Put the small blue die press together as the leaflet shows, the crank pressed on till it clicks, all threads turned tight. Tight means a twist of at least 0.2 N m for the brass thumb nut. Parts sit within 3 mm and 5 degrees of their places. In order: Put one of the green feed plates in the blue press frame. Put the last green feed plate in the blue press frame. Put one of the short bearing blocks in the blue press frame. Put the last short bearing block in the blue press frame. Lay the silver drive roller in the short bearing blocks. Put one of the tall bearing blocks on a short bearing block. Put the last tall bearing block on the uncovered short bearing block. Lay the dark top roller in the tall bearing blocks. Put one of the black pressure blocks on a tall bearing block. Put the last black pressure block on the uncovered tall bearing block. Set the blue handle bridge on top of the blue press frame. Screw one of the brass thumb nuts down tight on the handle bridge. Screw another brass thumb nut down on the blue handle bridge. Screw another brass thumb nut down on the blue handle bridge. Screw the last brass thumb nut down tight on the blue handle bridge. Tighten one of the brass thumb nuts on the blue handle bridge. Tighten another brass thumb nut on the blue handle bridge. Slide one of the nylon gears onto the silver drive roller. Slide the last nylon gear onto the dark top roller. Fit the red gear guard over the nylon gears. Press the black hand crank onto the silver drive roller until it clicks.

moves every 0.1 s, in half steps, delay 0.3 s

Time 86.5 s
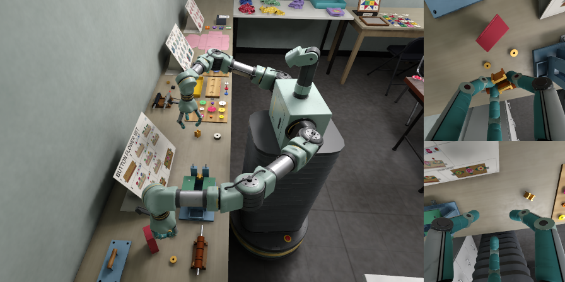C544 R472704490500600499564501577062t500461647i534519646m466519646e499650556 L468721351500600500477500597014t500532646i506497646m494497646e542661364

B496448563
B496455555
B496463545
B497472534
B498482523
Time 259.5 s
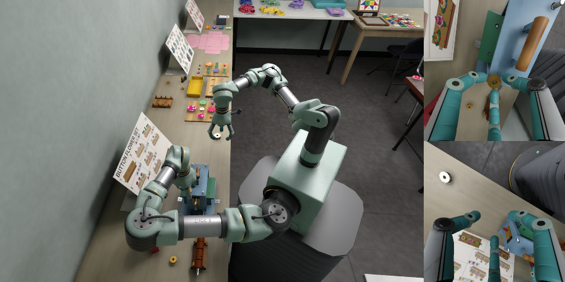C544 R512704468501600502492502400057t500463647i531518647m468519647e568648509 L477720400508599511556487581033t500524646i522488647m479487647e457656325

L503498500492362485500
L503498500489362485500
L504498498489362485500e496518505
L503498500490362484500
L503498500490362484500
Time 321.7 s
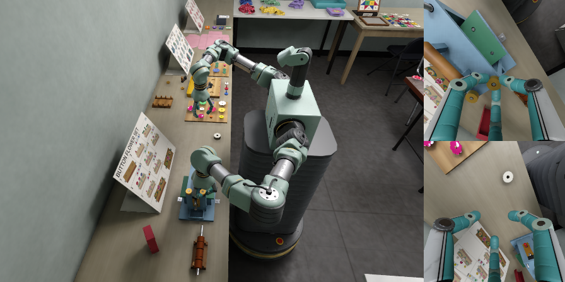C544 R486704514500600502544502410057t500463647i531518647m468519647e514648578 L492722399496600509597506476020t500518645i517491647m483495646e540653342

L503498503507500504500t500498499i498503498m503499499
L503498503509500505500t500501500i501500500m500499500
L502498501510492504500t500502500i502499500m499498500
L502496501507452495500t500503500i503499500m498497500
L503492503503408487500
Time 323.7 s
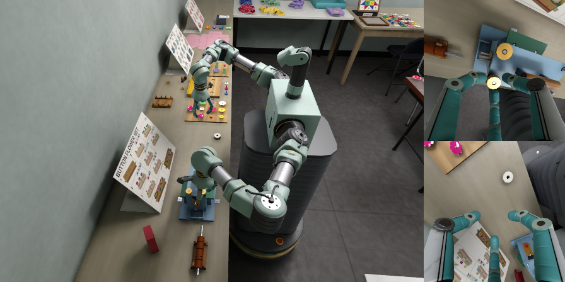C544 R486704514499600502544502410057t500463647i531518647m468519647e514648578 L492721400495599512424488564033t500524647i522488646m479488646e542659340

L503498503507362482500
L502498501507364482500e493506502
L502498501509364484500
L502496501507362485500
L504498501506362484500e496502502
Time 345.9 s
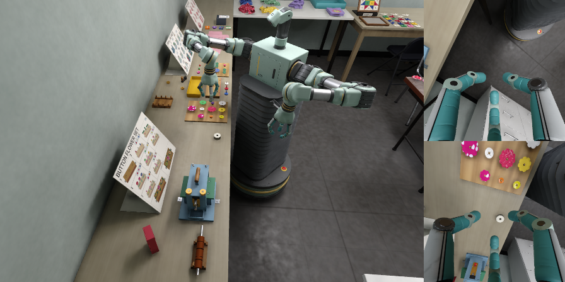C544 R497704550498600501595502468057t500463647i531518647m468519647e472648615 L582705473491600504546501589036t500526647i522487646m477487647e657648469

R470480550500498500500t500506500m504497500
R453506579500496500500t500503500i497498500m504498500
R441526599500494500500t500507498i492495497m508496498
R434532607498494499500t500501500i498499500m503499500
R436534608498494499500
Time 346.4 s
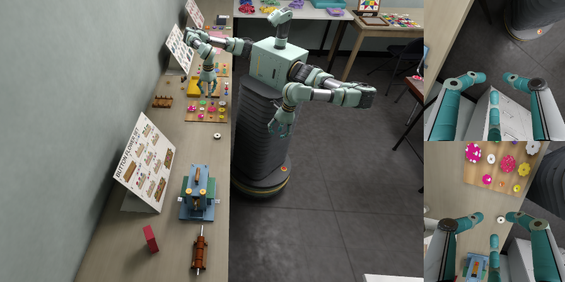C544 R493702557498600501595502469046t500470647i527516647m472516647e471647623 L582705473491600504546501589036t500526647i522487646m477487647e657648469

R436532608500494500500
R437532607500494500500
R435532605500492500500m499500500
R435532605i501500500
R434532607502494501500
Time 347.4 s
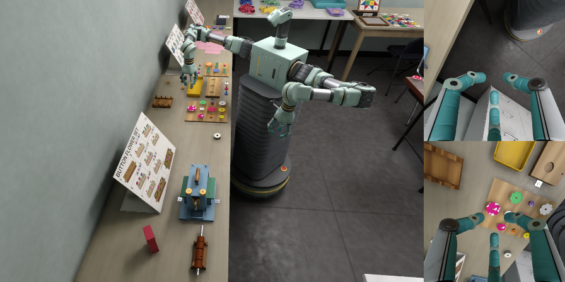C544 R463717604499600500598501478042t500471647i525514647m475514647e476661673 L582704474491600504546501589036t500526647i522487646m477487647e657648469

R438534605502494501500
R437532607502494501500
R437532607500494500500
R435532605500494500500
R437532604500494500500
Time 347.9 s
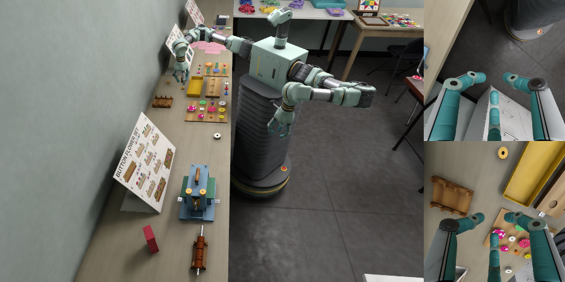C544 R448725628499600500599500483042t500471647i525514647m475514647e484668688 L582704474491600504546501589036t500526647i522487646m477487647e657648469

R437532604502492501500
R437530604
R438532605502494501500
R437530604500494500500
R438532605500494500500
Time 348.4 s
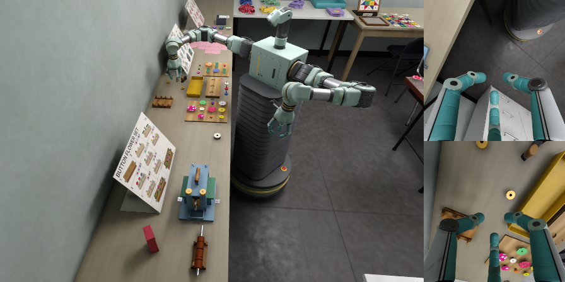C544 R433733651500600500599500488042t500471647i525514647m475514647e489671694 L582704474491600504546501589036t500526647i522487646m477487647e657648469

R438532602499494502500e478496473 Le496500499
R443534593500494503500
R452536580
R470536550503496503500
R488532524502498501500
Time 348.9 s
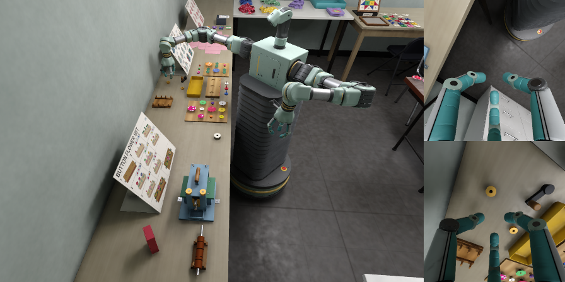C544 R419741674501600499600499492042t500471647i525514647m475514647e486671691 L581704474491600504546501589036t500526647i522487646m477487647e657648468

R498518506
hold
R504498501
hold
hold
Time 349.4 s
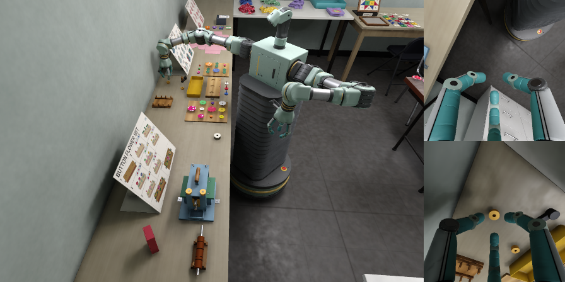C544 R414748680500600499600500494042t500471647i525514647m475514647e483673686 L581704474491600504546501589036t500526647i522487646m477487647e657648468

hold
hold
R503496497
hold
hold
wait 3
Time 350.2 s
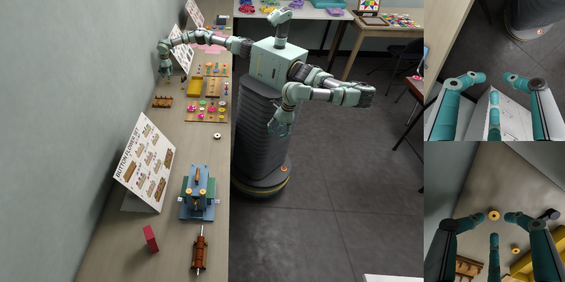C544 R414748680500600500600500494042t500471647i525514647m475514647e483673686 L581704474491600504546501589036t500526647i522487646m477487647e657648468

hold
R505514497
R507534492
R507548492
R504548495502500501500
R503536500
R503522500
R503510500
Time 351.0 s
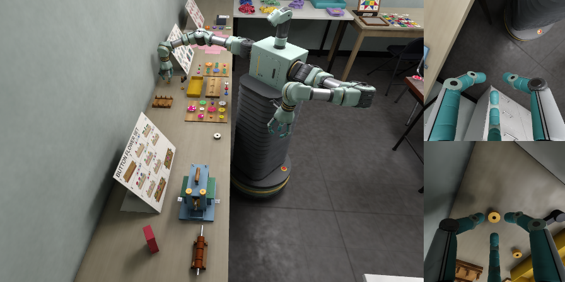C544 R415754679500600500600500494042t500471647i525514647m475514647e482675685 L581704474491600504546501589036t500526647i522487646m477487647e657648468

hold
hold
hold
Rt500505500i496498500m504498500
Ri495497500
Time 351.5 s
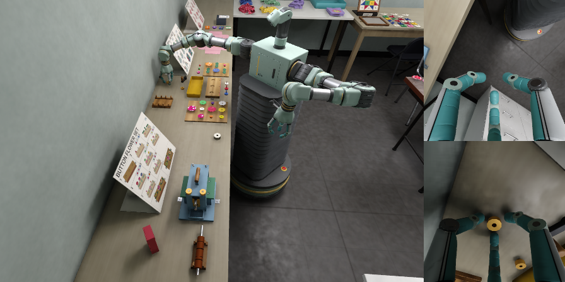C544 R415759679500600500600500494042t500471647i525514647m475514647e481676684 L581704474491600504546501589036t500526647i522487646m477487647e657648468

Rt500506500m504498500
Rt500506500i495497500m504497500
Rt500505500i495497500m504497500
Rt500506500i495497500m504497500
Rt500506500i495497500m505498500
Rt500500499i499500499m505498500
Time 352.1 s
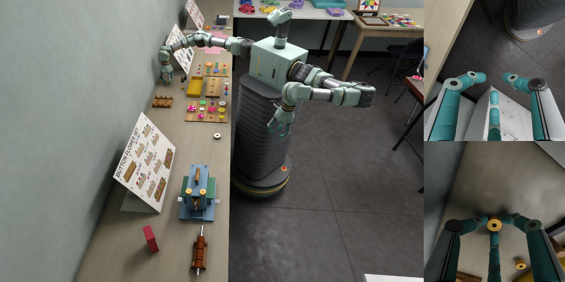C544 R415759679500600500600500494027t500479647i519511647m480511647e481676684 L581704474491600504546501589036t500526647i522487646m477487647e657648468

Rt500502499i497498499m501500500
Rt500506497i493496496m505497497
Rt500510496i489493494m508495495
Rt500508497i490494495m508495496
Ri491494496
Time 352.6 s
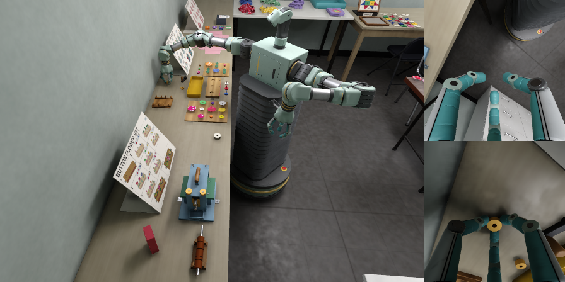C544 R415759679500600500600500494023t500481647i517510647m483510647e481676684 L581704474491600504546501589036t500526647i522487646m477487647e657648468

hold
hold
R503476500
R503456500
R503436500
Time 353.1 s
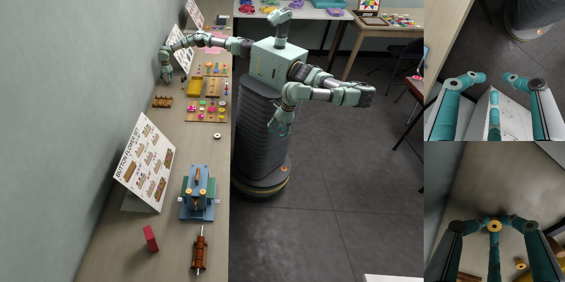C544 R415759679500600500600500494021t500482647i516510647m483509646e481676684 L581704474491600504546501589036t500526647i522487646m477487647e657648468

R503424500
R503414500
R503410500
R503424500
R504446501t500509496i490493495m509494495
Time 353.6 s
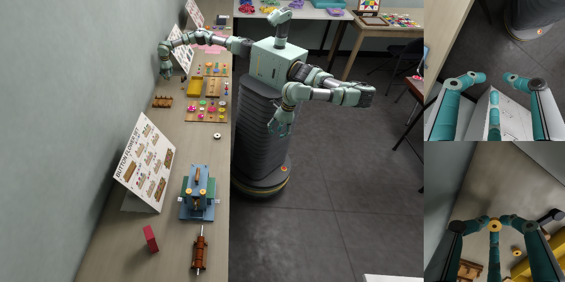C544 R415746679500600500600501494021t500482647i516510647m483509646e484673688 L581704474491600504546501589036t500526647i522487646m477487647e657648469

R503470500t500508497i491493496m508495496
Rt500507497i492494496m507495496
hold
hold
hold
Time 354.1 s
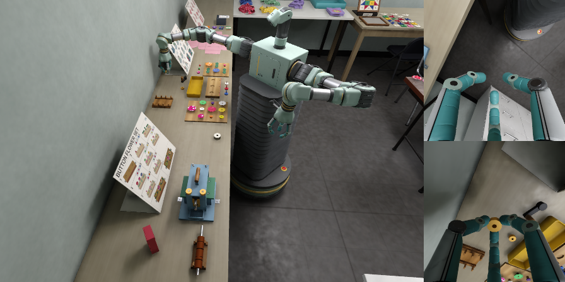C544 R415736679500600500600500494021t500482647i517510647m484509646e485670689 L581704474491600504546501589036t500526647i522487646m477487647e657648468

hold
B504504500
B512512500
B521521500
B529529501
B536535501
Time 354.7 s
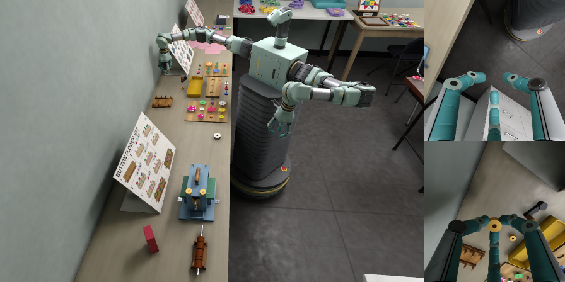C544 R415736678500600500600500494021t500482647i517510647m483509646e484670686 L581703472491600503546501589036t500526647i522487646m477487647e657648466

B541540501
B545544500
B547547500
R505496504 B547547501
B546545501
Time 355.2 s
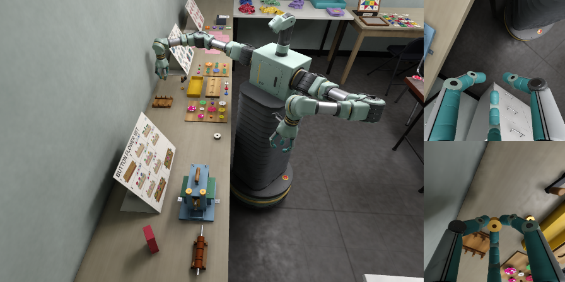C544 R412735648500600500600500494021t500482647i517510647m483509646e482670658 L580705443491600504545500589036t500526647i522487646m477487647e655648439

B543542501
B539538501
B532532501
B525524500
Ri492493496m507495497 B516516500
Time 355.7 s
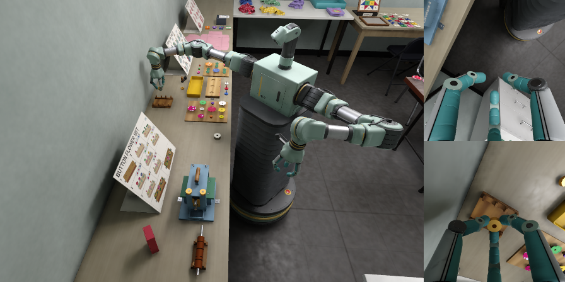C544 R410735615500600501600500495021t500482647i516510647m483509646e480670626 L578705410491600504545500589036t500526647i522487646m477487647e653648406

B508508500
hold
hold
hold
hold
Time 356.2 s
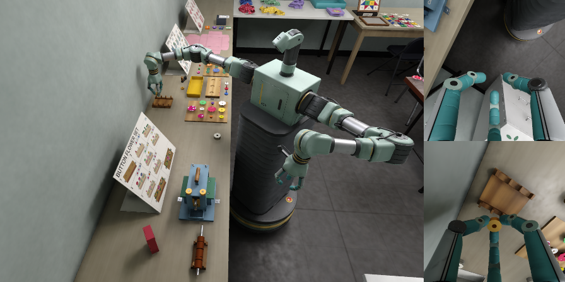C544 R409735604500600500600500495021t500482647i517509647m483509646e479670615 L577704400491600504545500589036t500526647i522487646m477487647e653648396

hold
hold
hold
hold
hold
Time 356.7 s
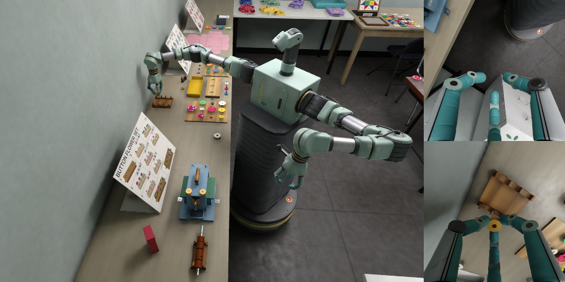C544 R409735605500600500600500495021t500482647i517509647m483509646e479670615 L577705400491600504545500589036t500526647i522487646m477487647e653648396

hold
hold
R507476492500494500500
R513458479500486500500
R525456447500466500500
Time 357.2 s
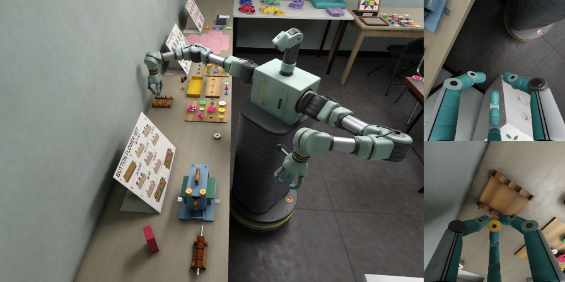C544 R409736605500600500600500495021t500482647i517509647m483509646e479670615 L577704400491600504545501589036t500526647i522487646m477487647e653648396

R538470416500444500500
R548482393500428500500
R551484386500424500500
R553484384500422500500
R551484386500422500500t500509496i491493495m508494496
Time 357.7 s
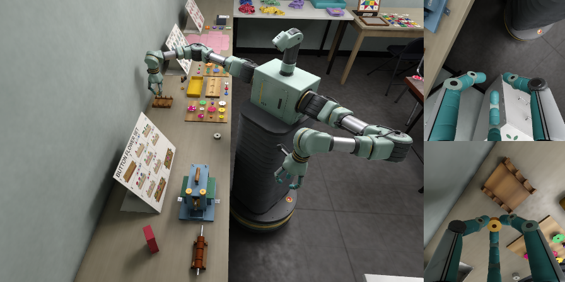C544 R413730595500600500598500519021t500482647i517509647m483509646e480669617 L577704400491600504545501589036t500526647i522487646m477487647e653648396

R551486386498422499500i490492495m509493496
R553486384498422499500t500510496i489492494m510493495
R551486383498422499500
R551484383498422499500t500509497i490493496m508494496e469472450
R550484384498422499500t500507497i492494496m506495497e466472442
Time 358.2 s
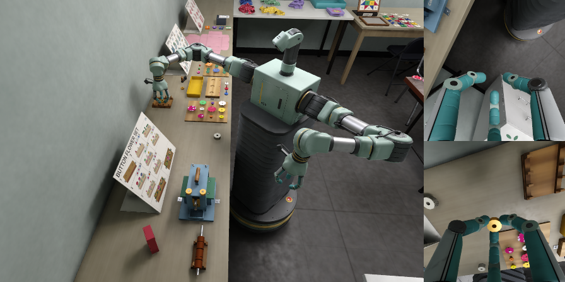C544 R425727566499600500566500575021t500482647i517509647m484509646e478668614 L577704400491600504545501589036t500526647i522487646m477487647e653648396

R550484384500422500500e466472436
R551486386500422500500t500508497e465478430
R551486386498422499500e466478426
R551486386498422499500e467478419
R551486386498422499500e470476413
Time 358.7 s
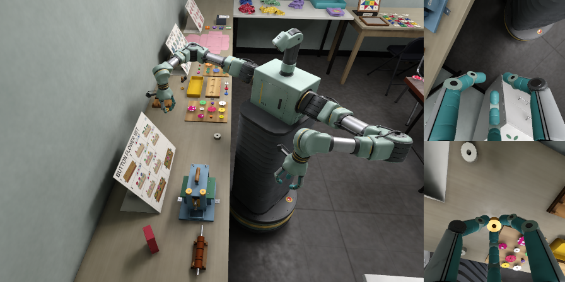C544 R435724543500600500517500599021t500482647i516509647m483509646e473663604 L577704400491600504545501589036t500526647i522487646m477487647e653648396

R550486384500422500500e472476404
R551486386500424500500e476476400
R550486384498422499500e481474396
R551486386498422499500e485478395
R548486386497422500500
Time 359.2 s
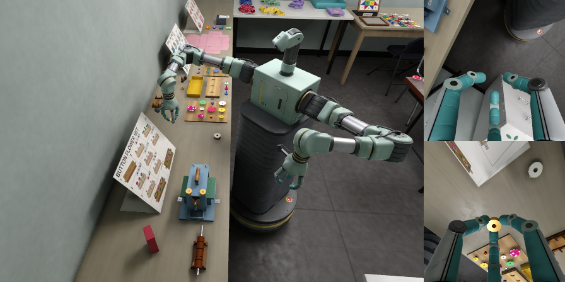C544 R447722514500600501452499588021t500482647i516509647m483509646e465657582 L577704400491600504545501589036t500526647i522487646m477487647e653648396

R550486387499422502500
R550486387500422500500
R551486386500422500500
R550486384498424499500
R548486386498422499500
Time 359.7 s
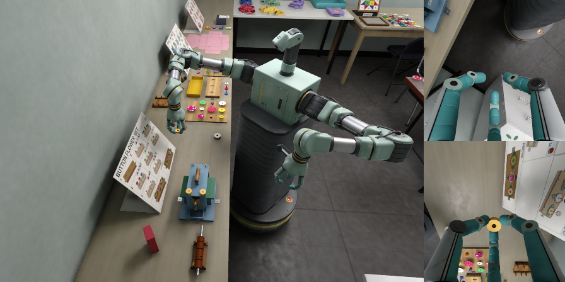C544 R457719491500600500413500550021t500482647i516509647m483509646e463653563 L577704400491600504545501589036t500526647i522487646m477487647e653648396

R550486387498422499500
R550486387499422502500
R550486387497422500500
R549486389499422502500
R546486395498426499500
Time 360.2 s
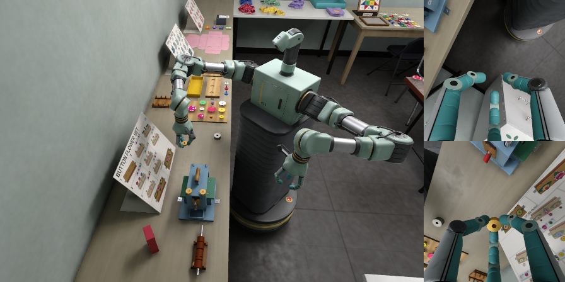C544 R469717462500600501401501486021t500482647i516509647m483509646e469649532 L577705400491600504545501589036t500526647i522487646m477487647e653648396

R541490406500434500500
R528500437498454499500t500509496i493494496m506496497
R516510466499474502500
R505512491497490500500
hold
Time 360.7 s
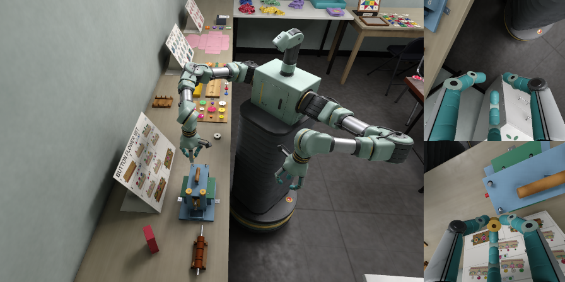C544 R478715441500600501420501440021t500482647i516509647m483509646e478648513 L577705400491600504545501589036t500526647i522487646m477487647e653648396

hold
hold
hold
hold
hold
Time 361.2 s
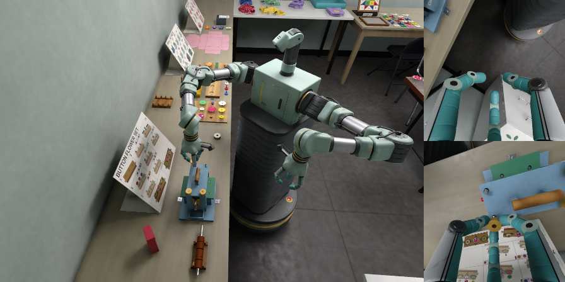C544 R480717438500600500425500434021t500482647i517509647m483509646e480650508 L577704400491600504545501589036t500526647i522487646m477487647e653648396

R498498506
hold
hold
hold
hold
hold
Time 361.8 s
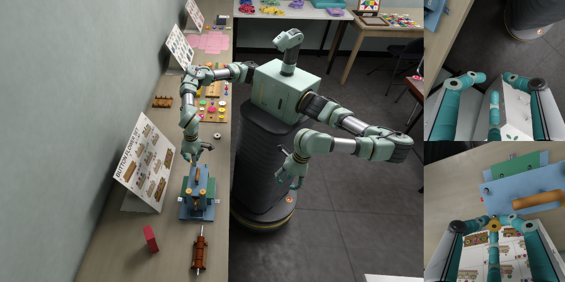C544 R479717438500600500425500434021t500482647i517509647m483509646e480650509 L577704400491600504545501589036t500526647i522487646m477487647e653648396

hold
R500506506
R500512506
R500518506
R500516503
R502514504
R502512504
hold
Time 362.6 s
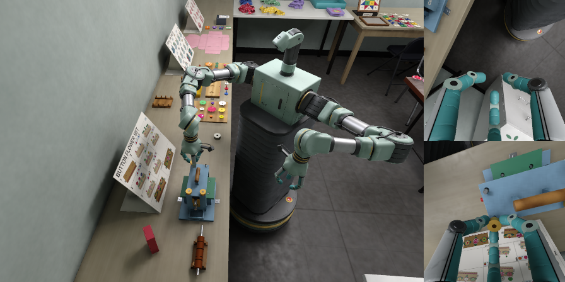C544 R479719438500600500425500434021t500482647i517509647m483509646e480652509 L577704400491600504545501589036t500526647i522487646m477487647e653648396

hold
Rt500509496i492493496m508494496
Ri490492495m509493495
Rt500510496i489491495m510493495
R500498503500506500500
R502496504500548500500
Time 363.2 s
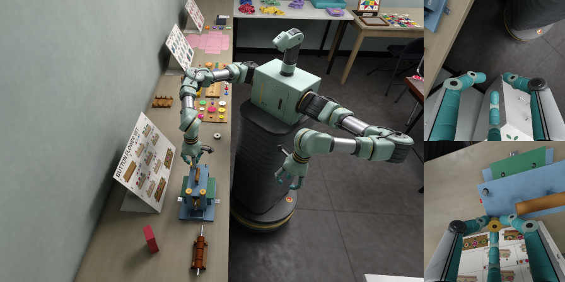C544 R479721438500600500425500434021t500483647i517509647m483509646e479652509 L577704400491600504545501589036t500526647i522487646m477487647e653648396

R500496506500594500500
R500496506497626497500t500507497i492494496m506494497
R500496506495638496500t500508497m506493497
R500496506494640492500t500509496i490493495m507492496
R500496506494642492500t500510495i488492494m509492495
R500496506494642489500m509492495
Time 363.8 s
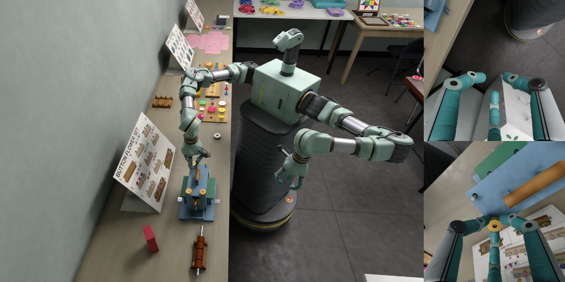C544 R479721438501600499401501484021t500483647i517509647m484510646e478654510 L577705400491600504545500589036t500526647i522487646m477487647e653648396

R500496506495642488500m508492495
R500496506498640487500i487493494e489524509
R502496504500640487500
R502496504503640487500
R502496504505640488500
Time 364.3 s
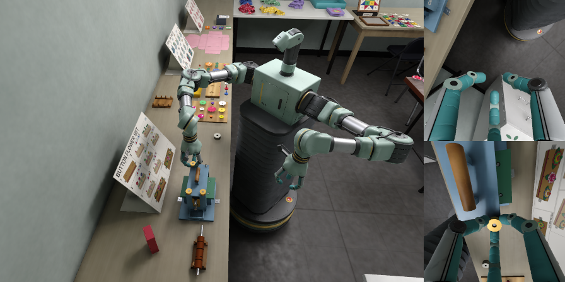C544 R479721438503600493432508573021t500482647i517508647m485509646e475656513 L577704400491600504545501589036t500526647i522487646m477487647e653648396

R502496504506640487500
R502496504506640487500i489495495
R502496504505640488500
R502496504505642488500
R502496504505642488500e500528494
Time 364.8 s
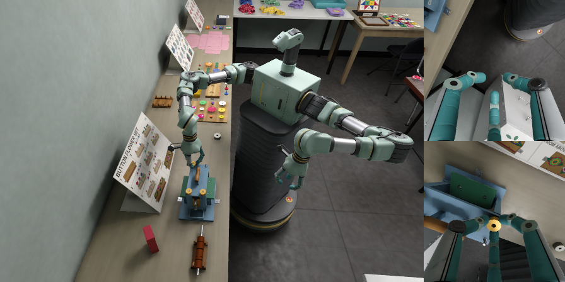C544 R479721438504600491532507594021t500481647i517508647m484509646e474660514 L577705400491600504545501589036t500526647i522487646m477487647e653648396

R502496504503640487500
R500496503503640487500
R502496504505640488500
R502496504506640487500
R502496504506640487500
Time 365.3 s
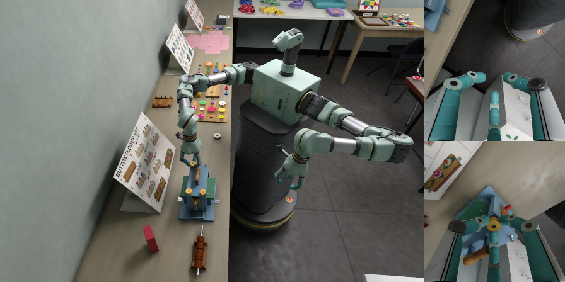C544 R479722438504600491600497505021t500482647i516509647m483509646e473665515 L577704400491600504545501589036t500526647i522487646m477487647e653648396

R500496503505640488500
R500496503505640488500
R500496503505640488500i490492494m510492494
R500496503505634488500
R500496503502594491500
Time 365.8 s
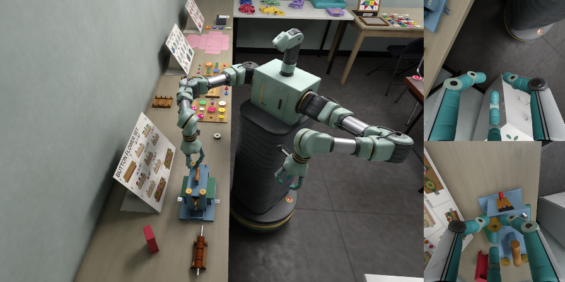C544 R479722438504600492560491420021t500483646i516510647m483509647e474669514 L577705400491600504545501589036t500526647i522487646m477487647e653648396

hold
Rt500509497i490493495m508493496
Rt500510496i489493494m509492495
R502496504i489492494
R502496504500500500500t500508497i491494496m507494496
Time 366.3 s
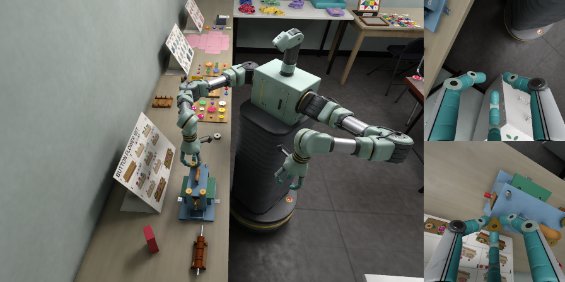C544 R479722438504600492480493402021t500483646i517509647m483509646e474673513 L577705400491600504545501589036t500526647i522487646m477487647e653648396

Rt500503499i497498499m503498499
Rt500499500i501500500m499500500
Rt500498500i502501500m498501500
Rt500496500i503501500m497501500
Rt500496500i504502500m496502500
Rt500495500i503502499m496502500
Rm498501500
hold
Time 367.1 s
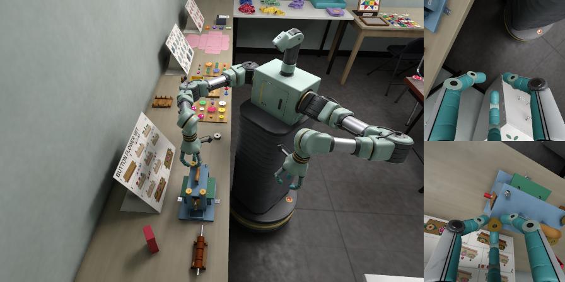C544 R479721438504600492480493402027t500479647i519511648m481511647e474673513 L577704400491600504545501589036t500526647i522487646m477487647e653648396

Rm501500500
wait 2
R499498504499492502500
R499494504495452503500
R499490504489406506500
R500486506488374511500
R502486504488362514500
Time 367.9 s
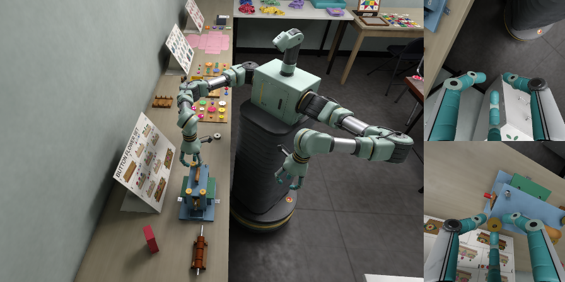C544 R479721438504600491483492402033t500475647i522512647m479512647e474673514 L577705400491600504545501589036t500526647i522487646m477487647e653648396

R502490504491360516500
R500494503491360516500
R500496503493360518500
R500498503491360516500
R500498503494360516500
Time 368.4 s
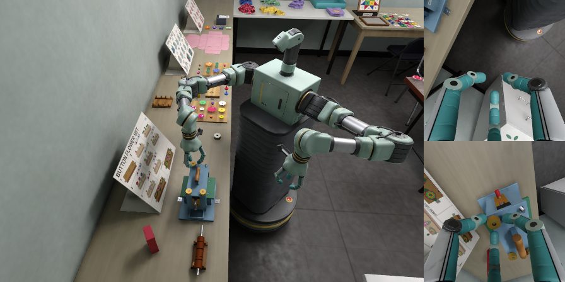C544 R479720439505599488564488424033t500475647i522512647m479512647e472668516 L577704400491600504545501589036t500526647i522487646m477487647e653648396

R500498503494360516500
R500496503493360518500
R502496504491360516500e503492497
R502496504491360516500
R500498503491360516500
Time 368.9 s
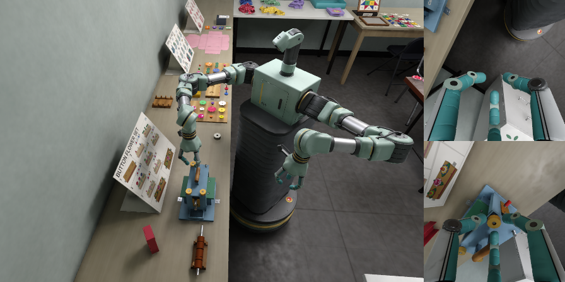C544 R479720438505599489595498531033t500475647i522512647m479512647e473662516 L577704400491600504545501589036t500526647i522487646m477487647e653648396

R500498503491360516500
R500498503491360516500
R500496503493360518500
R502496504493360518500
R500498503493360518500
